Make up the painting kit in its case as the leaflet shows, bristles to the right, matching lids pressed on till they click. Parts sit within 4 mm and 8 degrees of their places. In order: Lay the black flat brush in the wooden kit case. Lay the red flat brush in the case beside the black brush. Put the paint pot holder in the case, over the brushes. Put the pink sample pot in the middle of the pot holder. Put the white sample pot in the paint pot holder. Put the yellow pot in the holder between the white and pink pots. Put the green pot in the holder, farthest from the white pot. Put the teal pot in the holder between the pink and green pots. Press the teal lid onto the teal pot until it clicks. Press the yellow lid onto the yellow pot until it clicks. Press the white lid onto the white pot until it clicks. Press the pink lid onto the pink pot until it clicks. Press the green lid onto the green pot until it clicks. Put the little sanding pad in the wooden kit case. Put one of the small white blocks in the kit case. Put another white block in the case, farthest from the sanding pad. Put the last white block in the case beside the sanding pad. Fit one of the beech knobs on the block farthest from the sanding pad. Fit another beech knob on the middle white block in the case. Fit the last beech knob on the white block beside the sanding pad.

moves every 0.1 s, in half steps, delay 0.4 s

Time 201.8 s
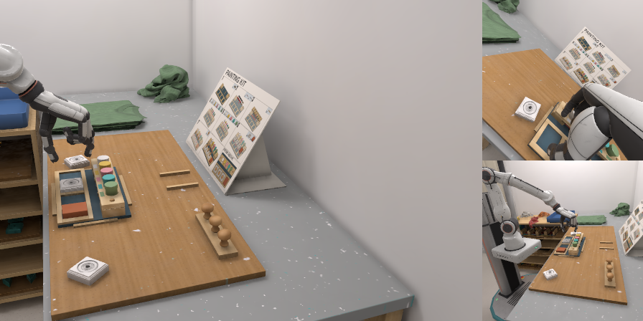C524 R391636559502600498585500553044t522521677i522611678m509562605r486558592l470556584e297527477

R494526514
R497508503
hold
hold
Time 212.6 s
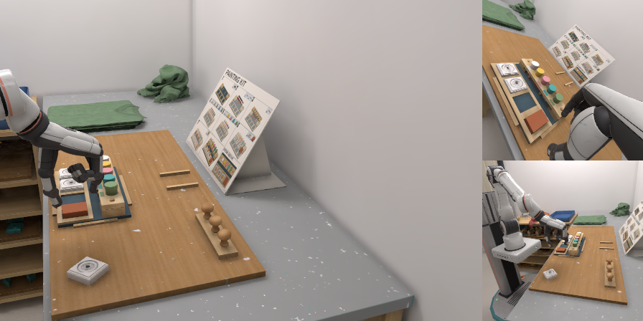C524 R418632482502600501565498576044t522521677i521611678m509562605r486557594l469555584e312527479

R537526409496482501500
R534540417496486501500
R522548445
R512548472497496500500
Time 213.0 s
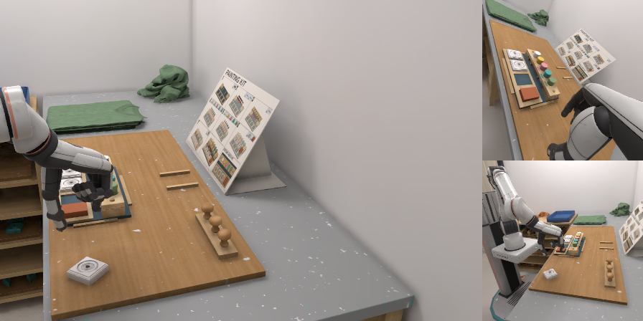C524 R427633460501600502551498586044t522521677i521611678m509562605r486557594l469555584e330532468

R503528492
R500506500
hold
hold
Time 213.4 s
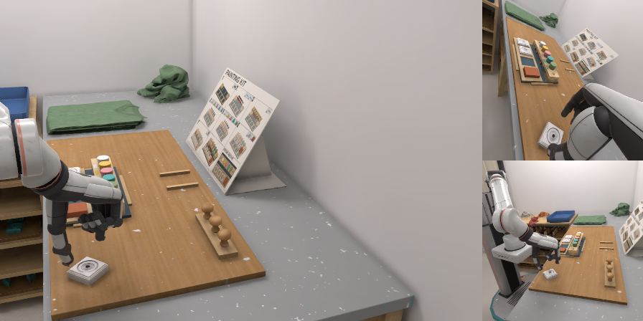C524 R433642445500600501544499590044t522521677i521611678m509562605r486557594l469555584e342539460

hold
hold
R496498501
hold
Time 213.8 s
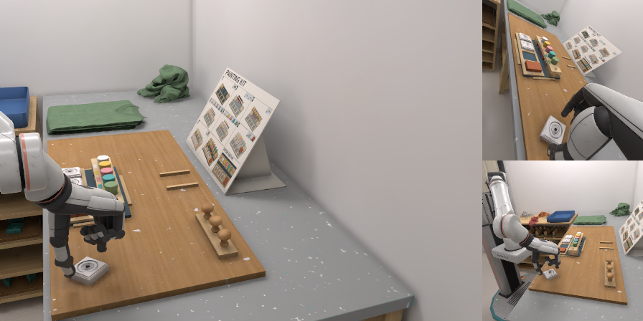C524 R433644444500600500543500590044t522521677i521611678m509562605r486557594l469555584e342539460

R497498503
hold
hold
hold
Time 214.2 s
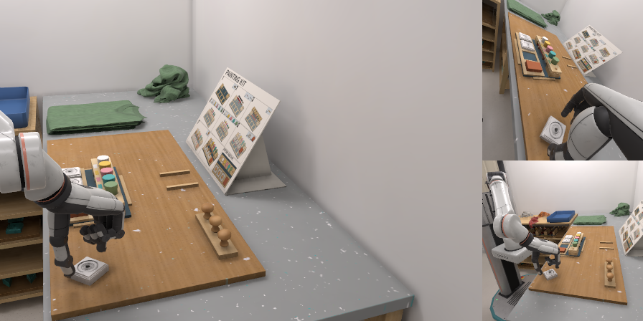C524 R433644444500600500543500590044t522521677i521611678m509562605r486557594l469555584e342539460

R497510500
R497520500
R499524501
R499520501500502500500
R499512501
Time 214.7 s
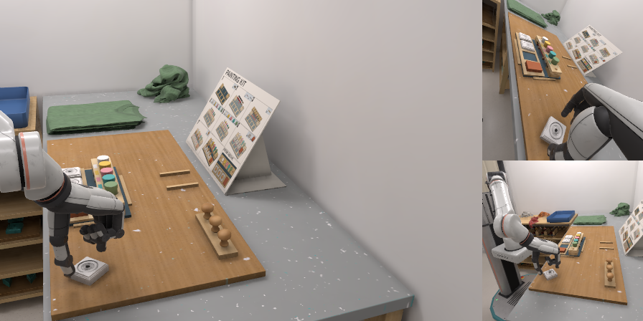C524 R433644444500600500543500590044t522521677i521611678m509562605r486557594l469555584e342539460

R497502500
hold
Rt500504500i500497500
Rt500506500i500495500
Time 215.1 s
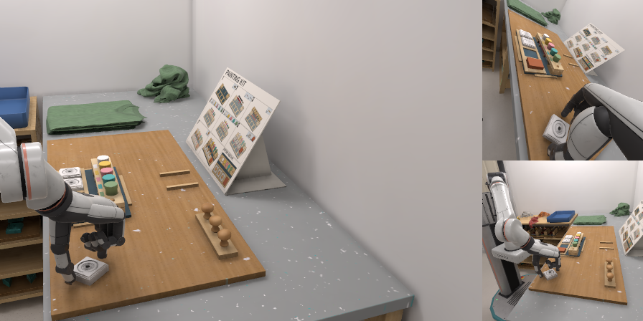C524 R433649445500600500544500590044t522521677i521611678m509562605r486557594l469555584e343540459

Ri500495500
Rt500505500i500495500
Rt500505500i500495500
Rt500505500i500495500
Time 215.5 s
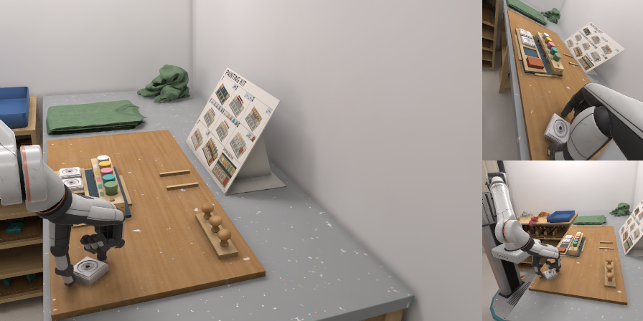C524 R433649445500600500544500590042t522523677i521610678m509562605r486557594l469555584e343540459

Rt499500500i500499500
Rt500504499i501496499m500500499
Rt500508498i501492498m500500496r500500496l501501497
Rt501512498i501489498m500499495l501501496
Rm500500495r500500496
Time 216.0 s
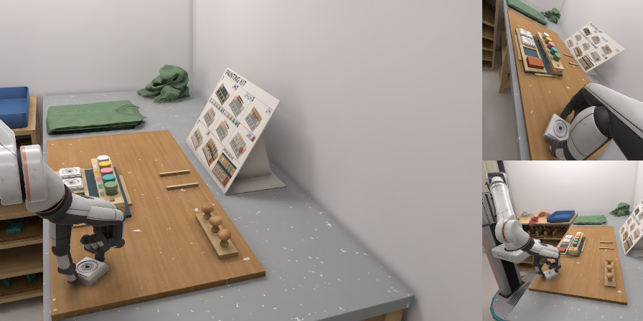C524 R433649445500600500544500590032t522529677i521604678m509562605r486557594l469555584e343540459

Rm500500495r500500496l501501496
Rt501511498m500500495r500500496
Ri501489498m500500496r500501496l501501497
Rm500500496r500501496l500501497
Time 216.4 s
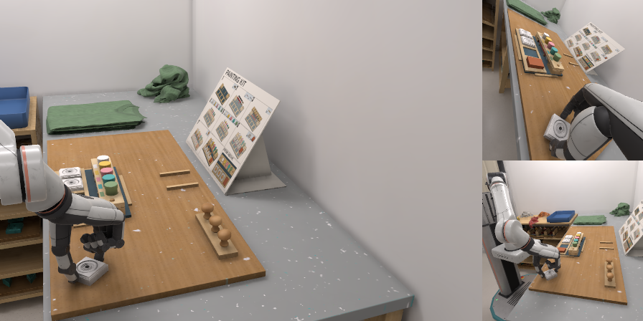C524 R433649444500600500544500590031t521530676i522603678m509561601r486557590l470556581e343540459

R499496501m500500496r500501496l500501497
R497476506
R494456511500502500500m500501497r500501496l500501497
R483444534500508500500
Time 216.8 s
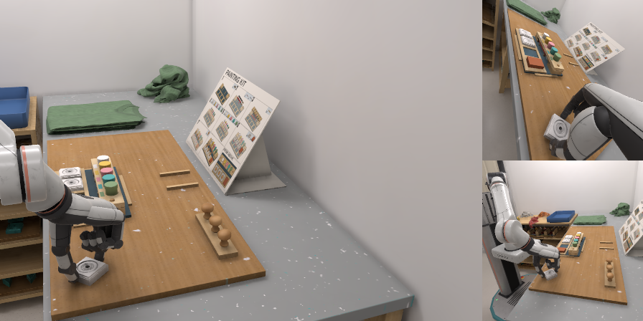C524 R433649444500600500544500590030t522530676i521603678m509562595r486558585l470558577e343540459

R472444560500516500500
R465454582500526500500m500502498r499502499l500501499
R461472591500530500500
R458486594500530500500
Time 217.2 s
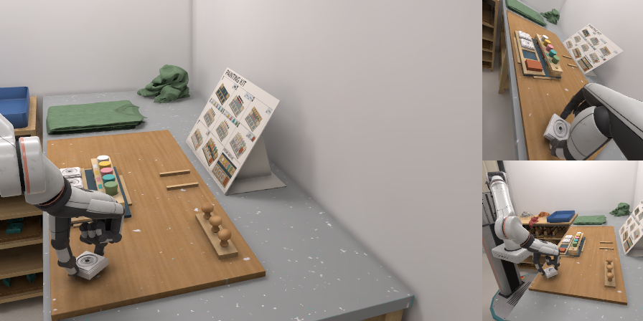C524 R432642448500600500546500589031t522530676i521603678m509562591r486559581l469559573e339537462

R456492596501532499500
R456496596501532499500
R458498597501532499500
R459498596501530499500
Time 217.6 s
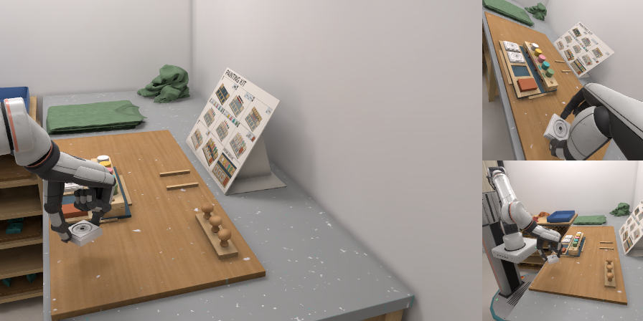C524 R424635467500600499564501577032t522530676i521603678m509564589r486560580l469560572e320529475

R458498594501530499500
R464500583501528499500
R468502570501524499500
R471504565503520500500
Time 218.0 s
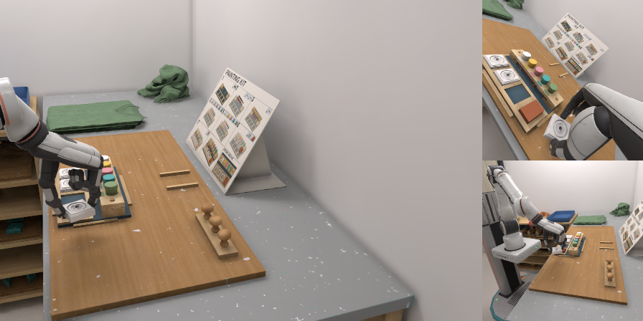C524 R416635485500600500579500561032t522530676i521603678m509564589r486560580l469560572e301527482

R474510562503518500500
R475518560500516500500
R475522555500512500500
R481530541503508500500
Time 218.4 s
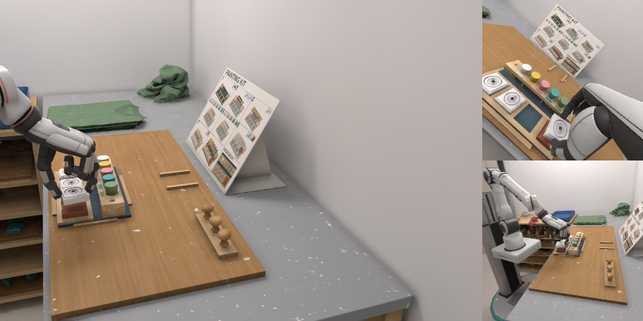C524 R409636502501600500590500544032t522530676i521603678m509564589r486560580l469560572e287528481

R490532527
R496522513
hold
hold
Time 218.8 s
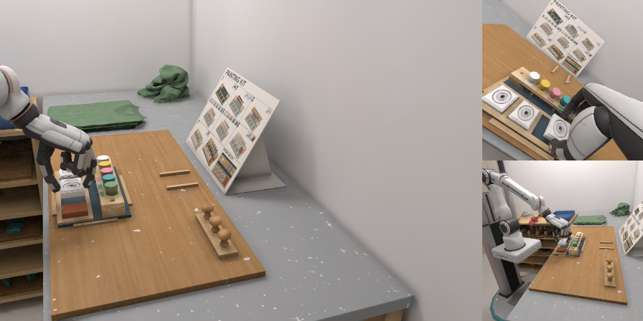C524 R404640515501600499594500535032t522530676i521603678m509564589r486560580l469560572e286528478

R499498499
hold
hold
R500500497
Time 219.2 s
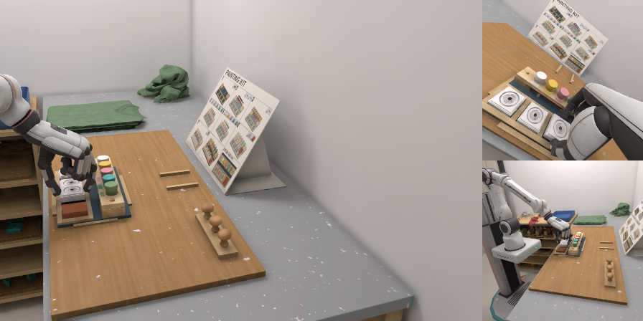C524 R403644517500600500594500534032t522530676i521603678m509564589r486560580l469560572e287528478

hold
R500500497
hold
hold
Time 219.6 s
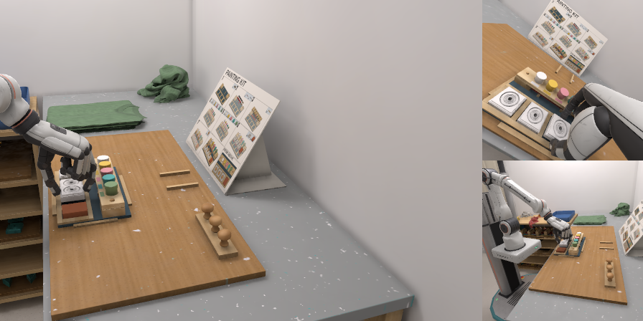C524 R403644517500600501594499534032t522530676i521603678m509564589r486560580l469560572e287528478

hold
R500502500
R500506500497500500500
R499510499
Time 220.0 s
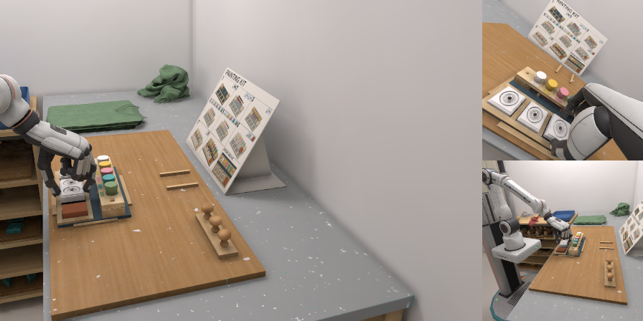C524 R403644517500600501594499534032t522530676i521603678m509564589r486560580l469560572e287528478

R500510497
R500508497
R500506500
hold
hold
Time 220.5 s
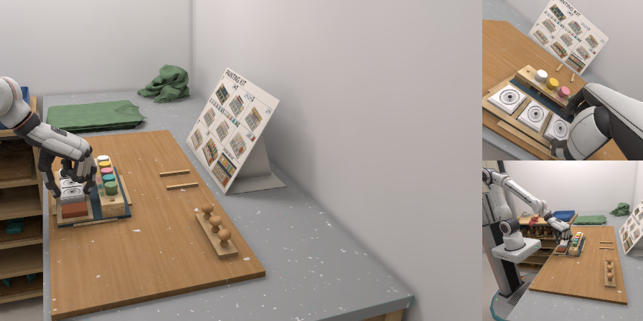C524 R403646517500600499594500534032t522530676i521603678m509564589r486560580l469560572e289528478

hold
hold
hold
hold
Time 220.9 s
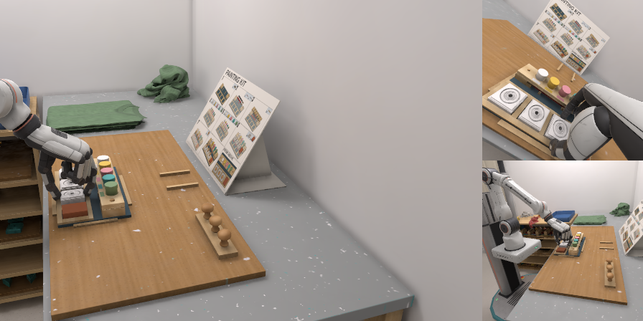C524 R403647517500600499594500534032t522530676i522603677m509564589r486560580l469560572e289528478

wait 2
Rt501507499i501493499
R500500497t500502500i500498500
Rt500499500i500501500
Rt500498500i500501500
Rt500498500i500502500
hold
R500492500t500499500
R500470500i500501500
R509446497t499505500i500497500m500498517r500497514l501496512
R527428493i500496500
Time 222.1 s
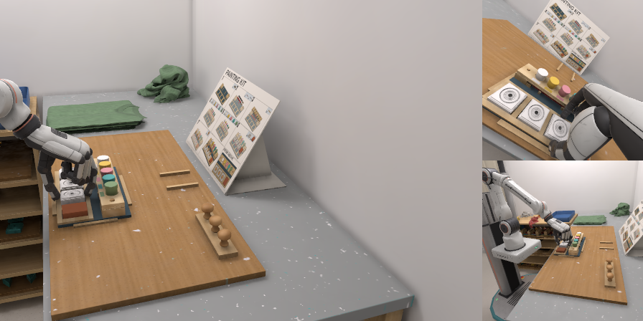C524 R403647517500600499594500534036t522528677i522605678m509564589r486560580l469560572e289528478

R552424488l501497510
R578440483t500504500i500496500
R594462479i500496500
R601480477
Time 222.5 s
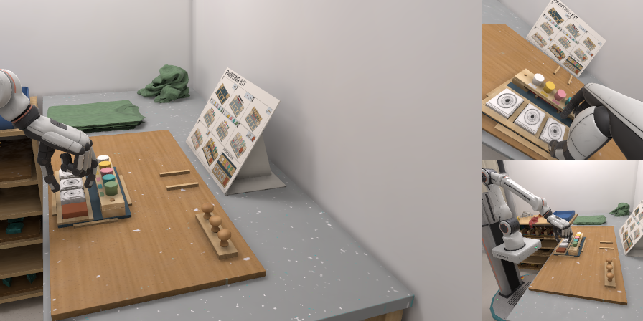C524 R407635516501600500594499534029t521532677i522603678m509562604r486557592l469556583e286528478

R605490476501500499500t500503500m500500499r500500499
R604498475t500499500i499501500m499500500r500500501
R604498475t500501500i500499500r501500500
R606498475t500505499i500495499m500500498r500500498l501500499
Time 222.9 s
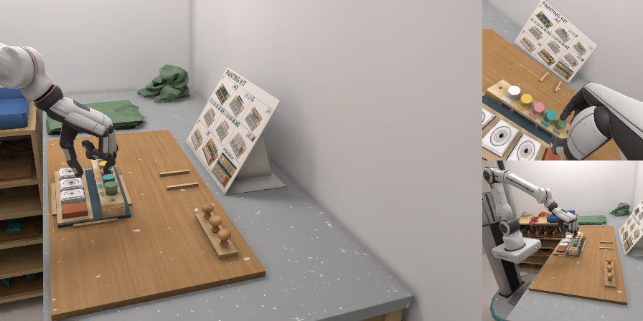C524 R425627512499600499594501534025t521534677i522599678m509562606r486557594l470556584e300527482

R604500477t500501500i500499500m500499500r500499500l501500500
R605500476t500499500r500500501
R604500477m500500501l500500501
R605502476501500496500
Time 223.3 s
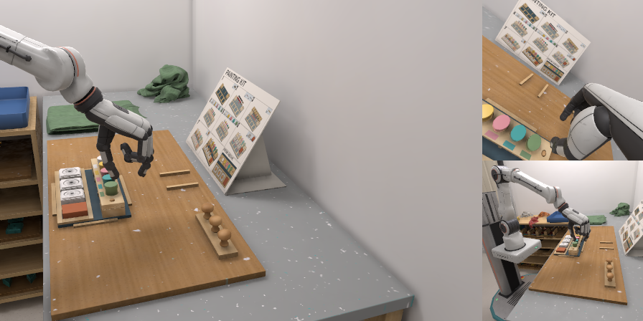C524 R450627506499600500594501534020t521537676i522597677m509562604r486557593l470556584e322529484

R604506477
R598516477
R588526479
R562538487
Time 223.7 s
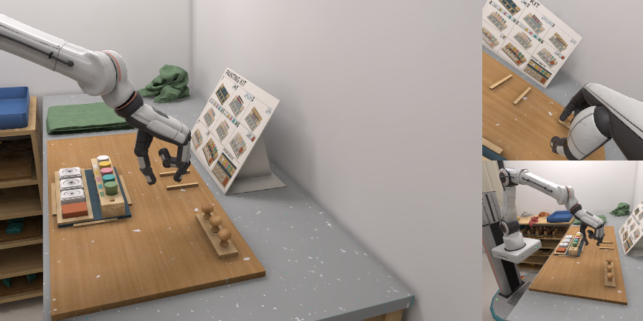C524 R470627502499600500594501534023t521535677i522598678m509562605r486557594l470556585e342536483

R531536495
R511520497
R501504499
hold
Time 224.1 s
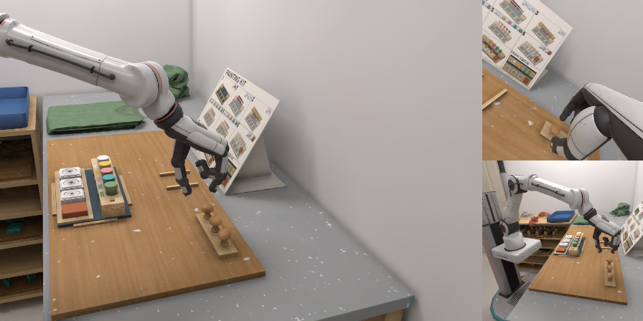C524 R489633497498600500594501535023t521535677i522598678m509562605r486557594l470556585e359547482

hold
hold
hold
R499496501
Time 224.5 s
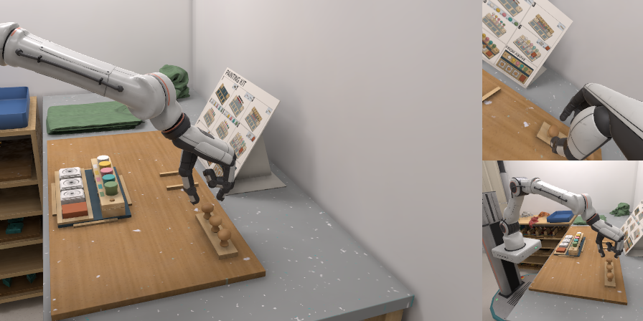C524 R490636497500600501594500534023t521535677i522598678m509562605r486557594l470556585e361548482

hold
hold
hold
R497510500
R497524500
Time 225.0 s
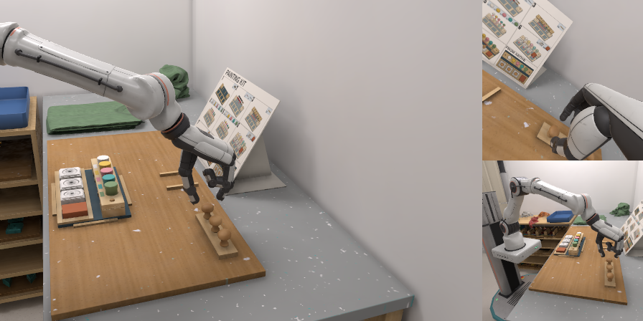C524 R491636497500600500594500534023t521535677i522598678m509562605r486557594l470556585e360548482

R499526499
R499520499
R497514500
R497514500
hold
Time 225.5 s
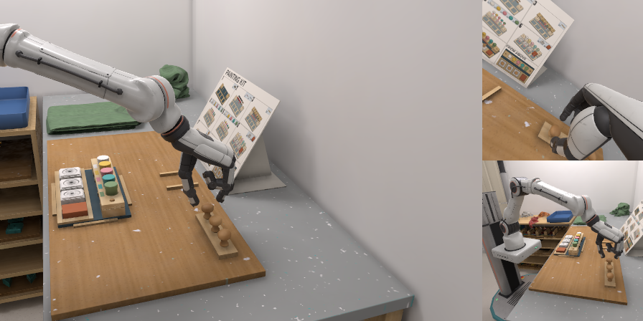C524 R490639498500600500594500534023t521535677i522598678m509562605r486557594l470556585e361549482

hold
hold
Rt500505500i499496500
hold
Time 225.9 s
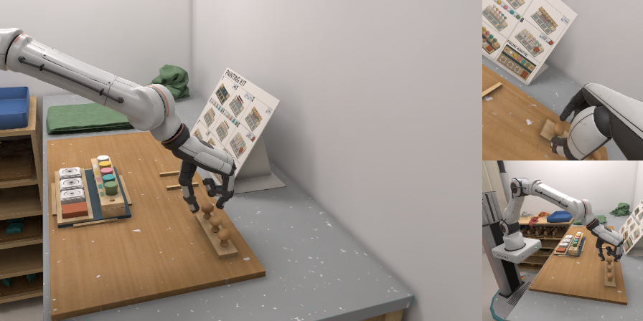C524 R490643497500600500594500534023t521535677i522598678m509562605r486557594l470556585e362549482

Rt500505500i500496500
Rt500504500i500495500
Rt500504500
Rt500504500i500495500
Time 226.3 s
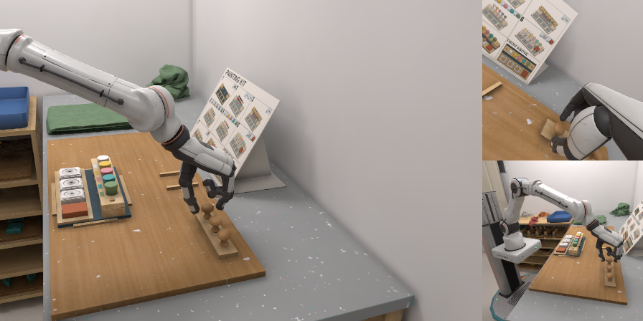C524 R490643497500600500594500534019t521538677i521596678m509562605r486557594l470556585e362549482

Rt500504500i500495500
Rt500501499i500498499r500500499
Rt500504498i500495498m500500497r500500497l500500497
Rt500505498i501495498m500500495r500500496l501500496
